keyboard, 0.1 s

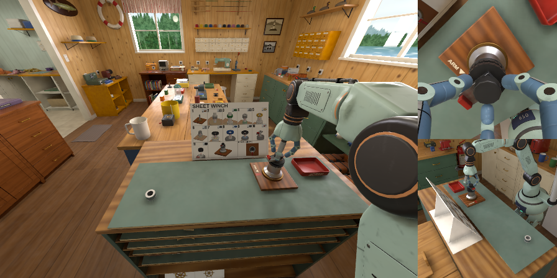R 294 378 442, 0 100 1, 42 0 -91, 42, tips 0 -29 146, 25 15 146, -25 14 147. Base. Head -2 34. Camera 523, 0 57 82, 100 0 0

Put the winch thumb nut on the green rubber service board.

> x12 thumb 0 4 0
